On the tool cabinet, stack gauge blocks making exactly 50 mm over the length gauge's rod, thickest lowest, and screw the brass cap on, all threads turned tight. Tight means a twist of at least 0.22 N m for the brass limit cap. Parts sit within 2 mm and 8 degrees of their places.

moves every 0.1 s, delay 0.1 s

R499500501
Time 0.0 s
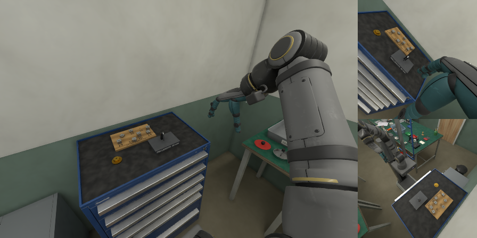C532 R534554337500600500442500581080t513490603i518589604m503590605e538557258

R499497501
R499490501e500491500
R500482501e500482500
R500478502e500476499
R500480502e500478499
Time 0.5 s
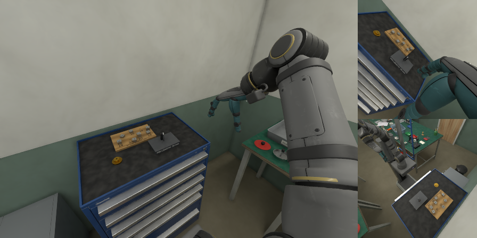C532 R534553336500600500442500581080t513490603i518589604m503590605e538557259

hold
hold
hold
hold
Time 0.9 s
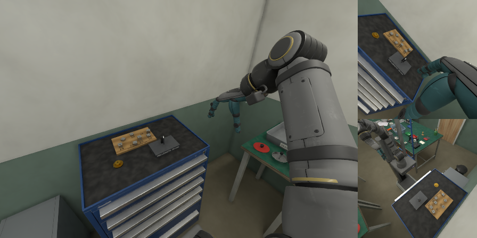C532 R534554337500600500442500581080t513490603i518589604m503590605e538557258

R499499501
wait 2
B502500500
B511499497
B526498493
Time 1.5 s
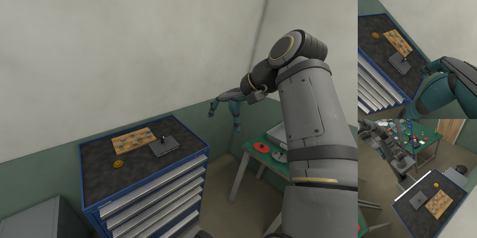C532 R534554337500600500442500581080t513490603i518589604m503590605e538557258

B541497489
B550496487
B549496487
B540497489
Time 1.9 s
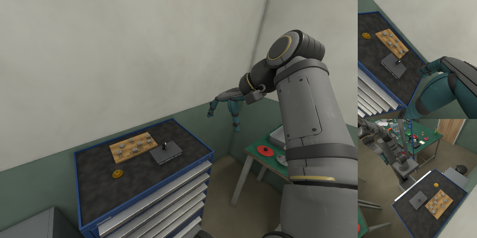C532 R534554337500600500442500581080t513490603i518589604m503590605e540556256

B524498493
hold
hold
hold
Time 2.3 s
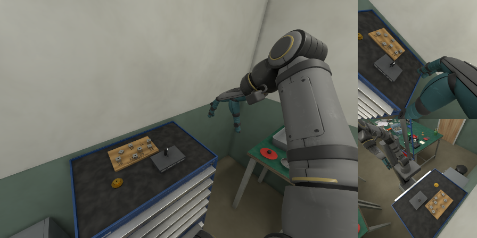C532 R534554336500600500442500581080t513490603i518589604m503590605e539557258

hold
hold
Rm500499500
Ri498500500m500487500
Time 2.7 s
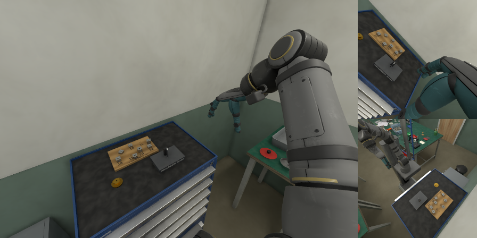C532 R534554337500600500442500581080t513490603i518589604m503590605e538557258

Ri497500500m500460488
Ri496500500m501454471
Ri497500500m502465461
Rm502484469
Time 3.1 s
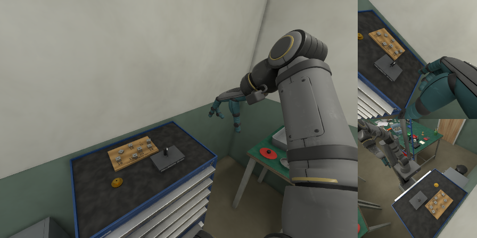C532 R534554337500600500442500581065t513490603i514589604m504545586e538557258

Ri499500500m501495484
hold
hold
R499500502
R497502506498502501500
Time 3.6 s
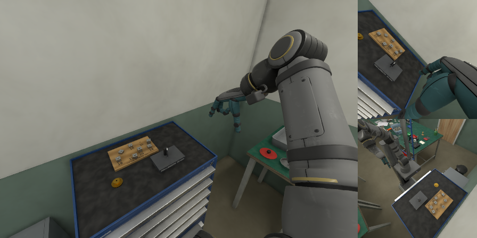C532 R534554337500600500442500581060t513490603i513589604m505536563e538557258

R492506513495506502500
R484511523492511503500e494494514
R476517533488516504500e490492521
R468524542485522505500e486491528
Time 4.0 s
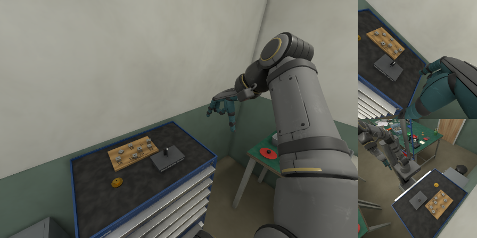C532 R531556340498600495447503585060t513490603i513589604m505536563e537556260

R460532549483528505500e479490533
R452540555482533504500e473490537
R446547558482538503500e466491540
R440555560483543501500e458493542
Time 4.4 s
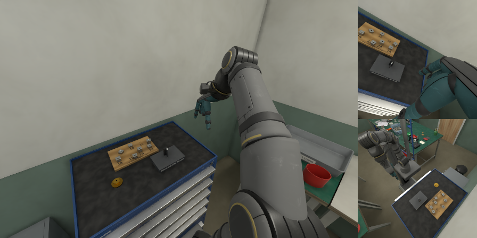C532 R519565354489597478473518595060t513489603i513589604m505536563e531553270

R437562559486548499500
R435568556491551497500
R436572552496553495500e438508533
R439573547502553494500e434513527
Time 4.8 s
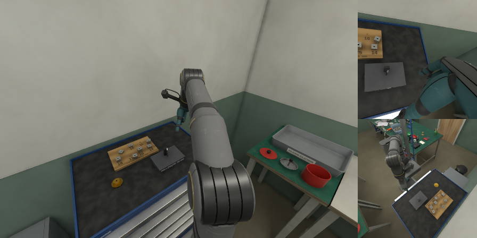C532 R499584371477593472521533592060t513489603i513589604m505536563e517551283

R442571541509552493500e430519520
R447565535516550493500e430524511
R452559530522547494500e431529503
R456550525527542496500e434533496
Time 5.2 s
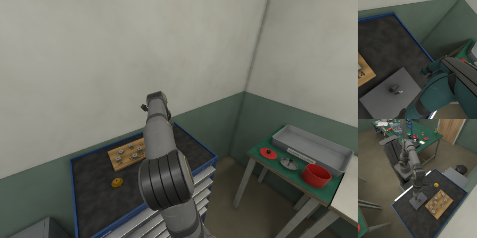C532 R481606385474596493569524568060t513489603i513589604m505536563e496556291

R460541521530537498500
R464532516532531500500
R467524512533525502500
R470517509532519504500
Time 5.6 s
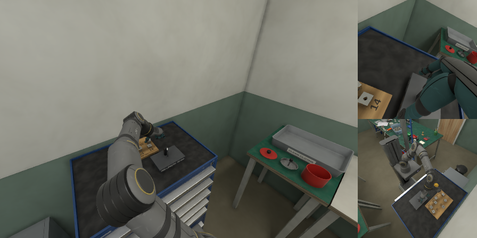C532 R469619392481593532591505541060t513489603i513589604m505536563e477566289

R473511506529515505500
R477506504524511505500
R482503502520508505500e482521486
R487501502514505504500e488515490
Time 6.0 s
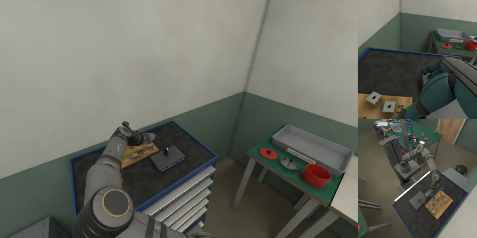C532 R461622395484578561597500526060t513489603i513589604m505536563e465577283

R493500501509502503500e494507494
R497500501
hold
hold
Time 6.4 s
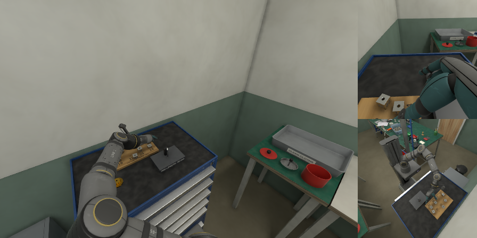C532 R458622395484571569597500523060t513489603i513589604m505536563e462580281

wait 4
R501500501
hold
hold
R501503505t500505501i500495501
R500506509t500510501i500490501
R499509513t500513501i500489501
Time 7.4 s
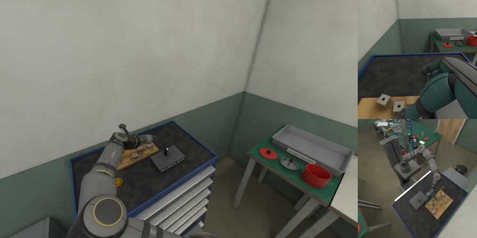C532 R458623396484571569597500523056t513492604i513585605m505536563e462580281

R499510514t500513500i500488500
R498510514t500512500i500487500
R499510514500500500500t500512500i500488500
R499510514t500506500i500495500
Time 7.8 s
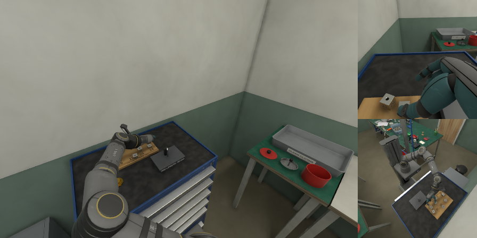C532 R458626400484571569597500523032t513508605i513569605m505536563e461583285

R498510514t501518498i501484498m500500498
R499510514t500502500i500498500m500500499
R498510514500500500500t500501500i500496500
R498510514t499495501i499505501m500500501
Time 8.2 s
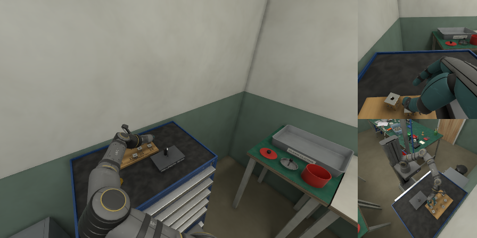C532 R457629404484571569597500523017t513519604i513560605m505536561e461586289

R499510514
R498511514
R499511514
R499511514
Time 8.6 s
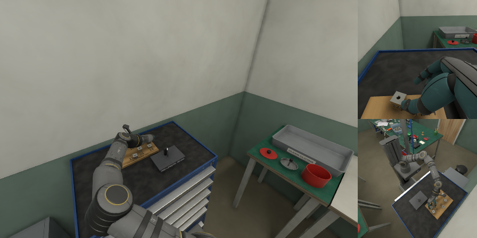C532 R456632408484571569597500523022t513515605i513563606m505536562e460589293

R499510514
R499512513
R498514512
R499517510
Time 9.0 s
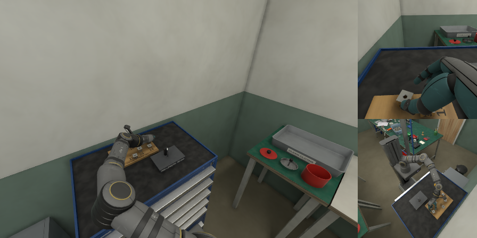C532 R456636413484571569597500523022t513515605i513563606m505536562e460592298

R499517508
R500513505
hold
hold
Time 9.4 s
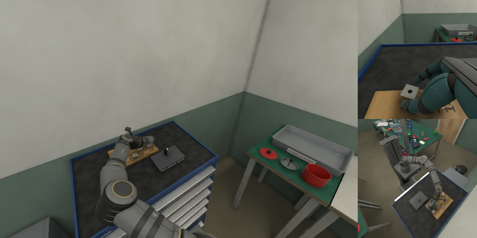C532 R455641415484571569597500523022t513515605i513563606m505536562e460596301

R501501501
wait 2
R500500500
R499501500t500506500i500496500
Rt500508500i500491500
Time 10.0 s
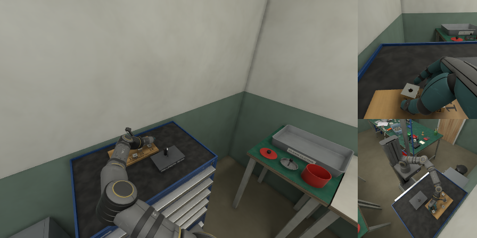C532 R455641415484571569597500523022t513515605i513563606m505536562e460596301

Ri500494500
Rt500506500i500493500
Rt500502499i500497499
Rt501508498i501491498m500500499
Rt501515495i502486495m500500497
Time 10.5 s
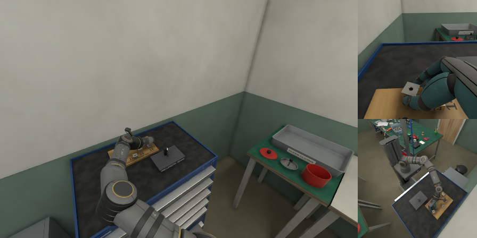C532 R455641415484571569597500523011t513522605i513556606m505536562e460596301

Rt502518494i503483494
R501497500m500500497
R501489500t502518494i503483494m500500497
R502478499
R507466494500498500500m500500497
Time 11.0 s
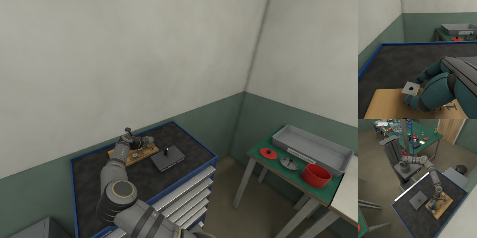C532 R455641415484571569597500523009t513524604i513554605m505537558e460596301

R515459487500495500500
R527461475500490500500
R539468465500486500500m500500498
R547475457500484500500
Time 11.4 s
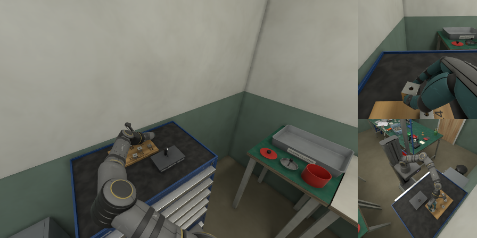C532 R458630412481571568596500527009t513524604i513554605m506537556e462587296

R551479453500483500500
R552482452500483500500t502517495m500501498
R551484453499483500500
R546488458499484500500
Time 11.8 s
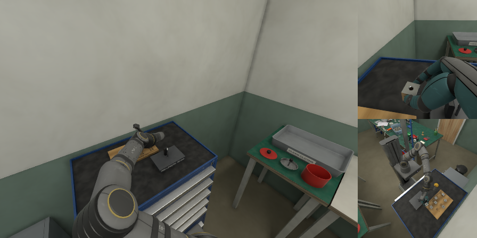C532 R472621398469570564590499544009t513524604i513554605m506537554e470570280

R539492465499487500500
R527502476499491499500
R517509486499495499500
R508510493
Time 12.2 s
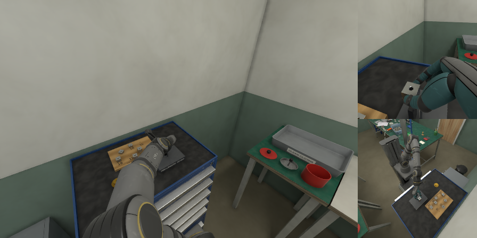C532 R484618386459570559582500557010t513523604i513554605m506538552e484559269

hold
hold
hold
hold
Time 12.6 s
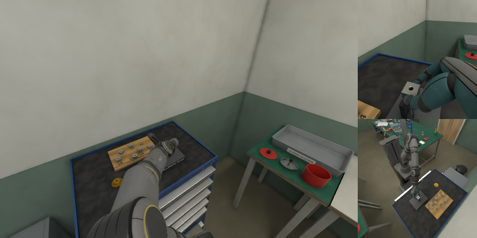C532 R487621384459571557581499559010t513523604i513554605m506538552e485559268

hold
hold
R500500501
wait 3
R500501501499500501500
R500502501498502502500
R500504500
R500506500498502502500
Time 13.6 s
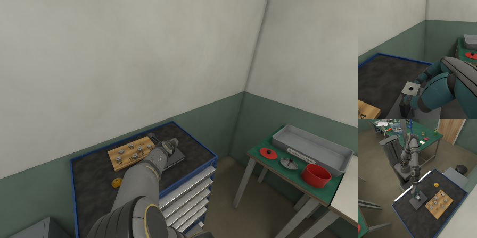C532 R486621384459571557581500559010t513523604i513554605m506538552e486559269

R500507500
R500508501
R501508501
R501508501
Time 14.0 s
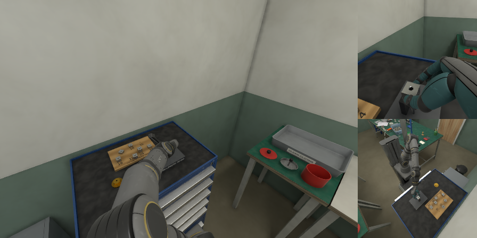C532 R486623384458571557582502557010t513523604i513554605m506538552e485559270

R500508500
R500508500
R500508500
R500508501
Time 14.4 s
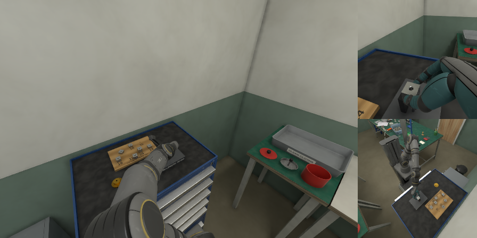C532 R486626384458571557582503557010t513523604i513554605m506538552e484560271

R500508501
R500507501
R500507500
R500508501t503518495
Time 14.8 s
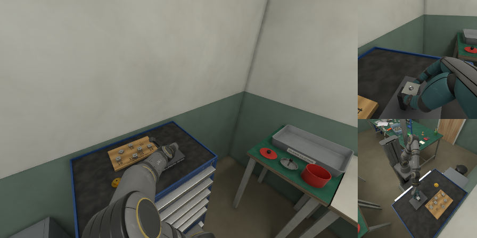C532 R486628384458571557582503557010t513524604i513554605m506538552e482560272

R500508501
R500508501
R500508501
R500508501
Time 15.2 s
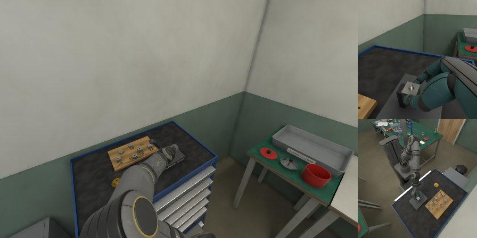C532 R486631384458571557582503557010t513524605i513554605m506538552e481561273

R500508501
R500508501
R500508501
R500508501
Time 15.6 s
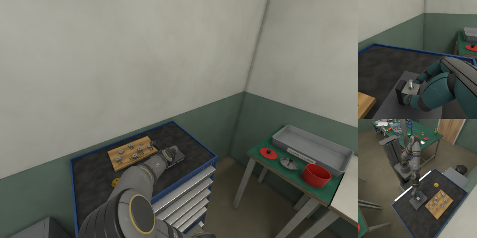C532 R486633384458571557582503557010t513524605i513554605m506538552e480562274

R500508501
R500508501
R500508501
R500508500
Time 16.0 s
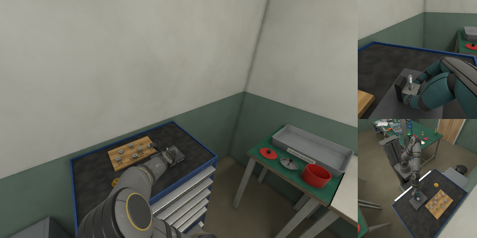C532 R486636384458571557582503557010t513524605i513554605m506538552e478563275

R500507501
R500505501
hold
hold
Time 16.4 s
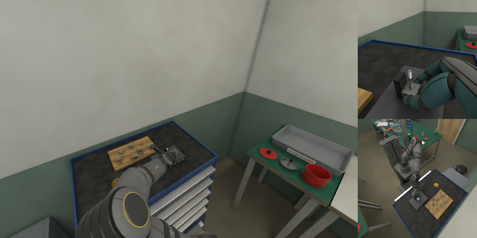C532 R486638384458571557582503557010t513524605i513554605m506538552e477564275

hold
Rt503517494
Rt502508498i501492498
Rt500499500i500501500
hold
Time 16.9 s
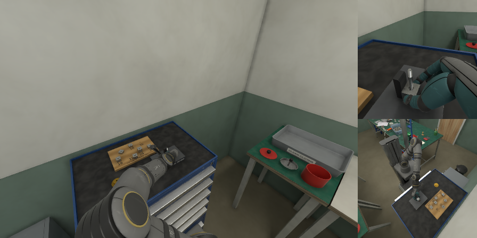C532 R486638384458571556582503557010t513523605i513555605m506538552e477564276

Rt500499500i500501500
Rt500498500i500502500
Rt500497500i500503500
Rt500491500i500509500m500499504
Rt500491500m500498506
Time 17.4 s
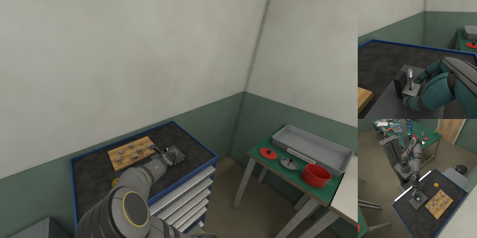C532 R486638384458571557582503557015t513520605i513558605m506538552e477564276

Rm500498506
Rt500497500m500500505
Rm500501504
hold
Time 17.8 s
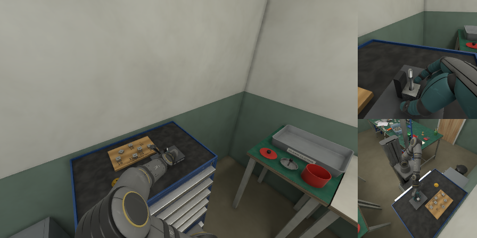C532 R486638384458571556582503557026t513512605i513566606m506536559e477564276

R502493499
R503483496m500500501
R504468492
R503455488500501500500
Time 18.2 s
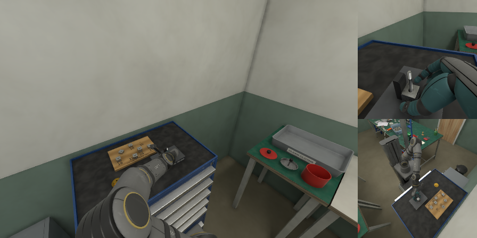C532 R487637384458571557582503557027t513512605i513566606m506537562e478563275

R490450486500502500500
R471452486500504499500e510499466
R451462488499505498500e494509472
R437473489499506498500e481517480
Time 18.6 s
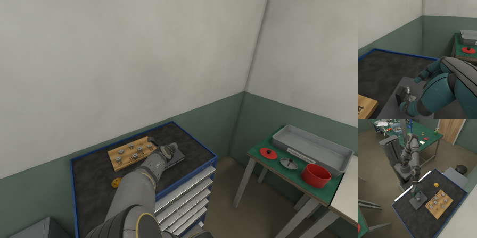C532 R485623380459571557583503556027t513512605i513566606m506536562e484560265

R430489489499507498500e471524488
R428506489499507498500e466528495
R433523490499507498500e464531500
R442535491498506498500e465533503
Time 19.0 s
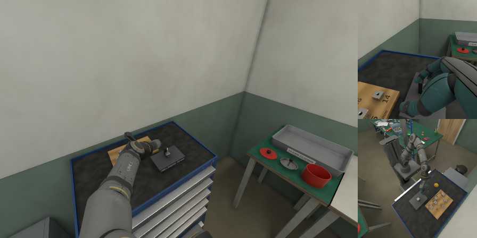C532 R465617376465573559587501550027t513512605i513566606m506536562e477566260

R454539493e470531504
R466535495499503499500e477526504
R478525497e485517503
R488514499e492509502
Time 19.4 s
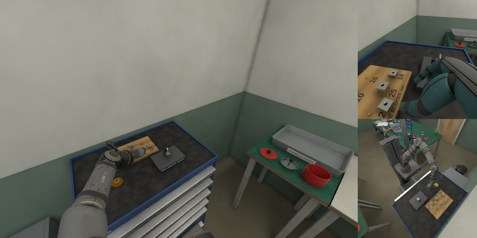C532 R449627374470574560589500545027t513512605i513566606m506536562e467576260

Re497503501
hold
hold
R501501502t500501500
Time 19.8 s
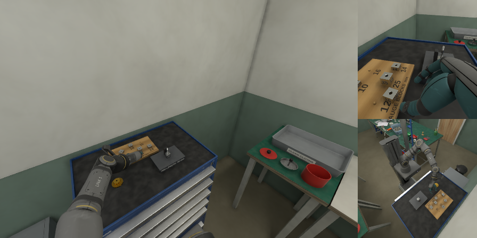C532 R446631373471574560590499544027t513512605i513566606m506536562e465578261

R499504510t500503500i499498500
R496509519t500508499i500492499m500500499
R493513529499500500500t500502500i500498500m499500500
R491517533
R493519529m500500501
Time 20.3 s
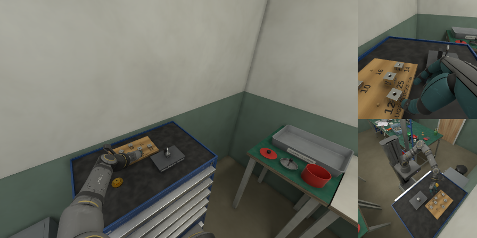C532 R445633377471574560590499544019t513517604i513561605m505536562e463580265

R495520521t500499500
R497520513
R498518508
R499514505
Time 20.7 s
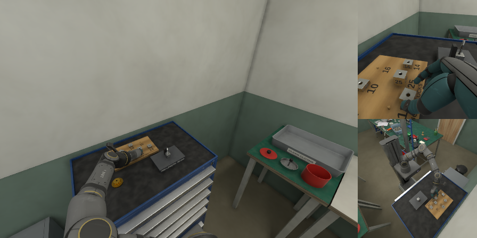C532 R442639385471575560590500544022t513515605i513564606m505536563e460584273

hold
R501503501500500501500
hold
hold
